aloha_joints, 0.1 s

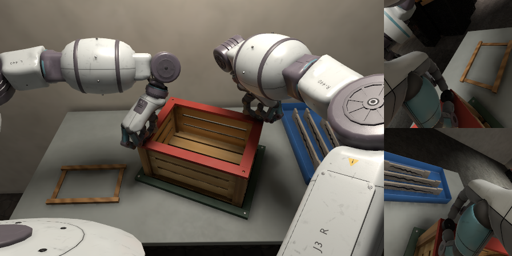R joints 153 18 -123 77 103 -107 149, 834 -154 188, 0 1 -100, -21 -98 0, 13, tips 24 34 133, 26 80 135, 9 56 78. L joints -31 142 71 102 132 -110 -135, 613 174 186, 0 0 -100, 95 -30 0, 14, tips 25 -34 133, 26 -80 135, 9 -56 79. Torso joints 286. Base. Camera 191 -175 764, 65 27 -71, 36 -93 -3
[-0.543, 2.470, 1.244, 1.788, 2.307, -1.912, -2.353, 0.11, 0.025, -0.034, 0.133, 0.026, -0.080, 0.135, 0.009, -0.056, 0.079, 2.672, 0.314, -2.151, 1.338, 1.802, -1.865, 2.594, 0.11, 0.024, 0.034, 0.133, 0.026, 0.080, 0.135, 0.009, 0.056, 0.078, 0.286, 0.000, 0.000, 0.000]

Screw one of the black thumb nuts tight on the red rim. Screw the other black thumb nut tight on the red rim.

[-0.536, 2.414, 1.226, 1.762, 2.415, -1.776, -2.072, 0.18, 0.025, -0.028, 0.133, 0.025, -0.087, 0.135, 0.009, -0.055, 0.083, 2.720, 0.380, -2.154, 1.501, 1.635, -1.722, 2.335, 0.18, 0.024, 0.028, 0.133, 0.025, 0.086, 0.135, 0.009, 0.055, 0.083, 0.285, 0.000, 0.000, 0.000]
